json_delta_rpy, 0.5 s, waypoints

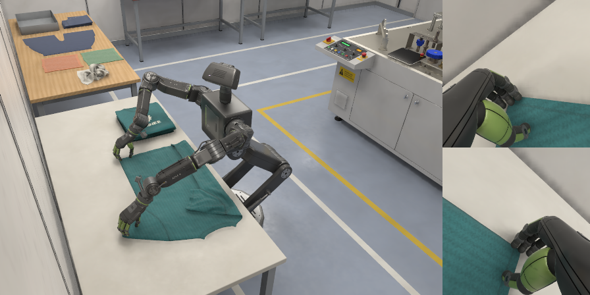R 564 -104 23, 3 0 -100, 100 1 3, 38, tips 15 20 124, 21 73 125, 4 73 125, -12 74 122, -28 76 109. L 683 394 24, 3 -1 -100, -99 -12 -3, 38, tips 15 -20 124, 21 -73 125, 4 -73 125, -12 -74 121, -28 -76 109. Base. Camera 888 1582 1274, -38 -72 -58, -89 46 2

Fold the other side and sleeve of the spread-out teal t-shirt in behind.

{"right": {"position": {"x": 0.1, "y": 0.1, "z": -6.1}, "grip": 0.40, "thumb": {"thumb_x": 0.1, "thumb_y": 0.3, "thumb_z": 0.0}, "index": {"index_x": 0.0, "index_y": 0.1, "index_z": 0.0}, "middle": {"middle_x": 0.0, "middle_y": 0.1, "middle_z": 0.0}, "ring": {"ring_x": 0.0, "ring_y": 0.1, "ring_z": 0.0}, "little": {"little_x": 0.1, "little_y": -0.2, "little_z": 0.0}}, "left": {"position": {"x": 0.2, "y": 0.1, "z": -6.1}, "thumb": {"thumb_x": 0.1, "thumb_y": -0.3, "thumb_z": 0.0}, "index": {"index_x": 0.0, "index_y": 0.4, "index_z": 0.0}, "middle": {"middle_x": 0.0, "middle_y": 0.2, "middle_z": -0.7}, "ring": {"ring_x": 0.0, "ring_y": 0.4, "ring_z": 0.0}, "little": {"little_x": 0.1, "little_y": 0.3, "little_z": 0.0}}, "base": {"forward": -0.2, "left": 0.0, "turn_left": 0.0}}
